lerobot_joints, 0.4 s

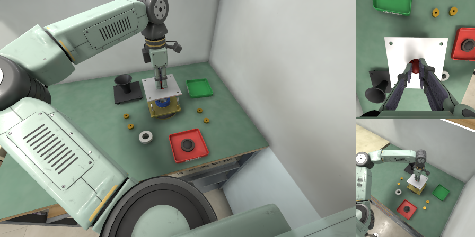R joints -46 112 80 101 66 95 29, 697 -75 158, 1 0 -100, -100 -5 0, 16. Torso joints 597. Base. Head -15 52. Camera 229 -20 519, 60 -16 -79, -26 -96 0
{"j1.pos": -45.8, "j2.pos": 112.1, "j3.pos": 79.5, "j4.pos": 101.1, "j5.pos": 66.4, "j6.pos": 95.1, "j7.pos": 28.9, "grip.pos": 13, "t1.pos": 596.6, "forward.pos": 0.0, "left.pos": 0.0, "turn_left.pos": 0.0, "pan.pos": -15.2, "tilt.pos": 51.9}

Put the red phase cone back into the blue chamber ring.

{"j1.pos": -45.9, "j2.pos": 111.3, "j3.pos": 80.4, "j4.pos": 102.1, "j5.pos": 67.3, "j6.pos": 94.2, "j7.pos": 28.5, "grip.pos": 8, "t1.pos": 596.6, "forward.pos": 0.0, "left.pos": 0.0, "turn_left.pos": 0.0, "pan.pos": -15.2, "tilt.pos": 51.8}
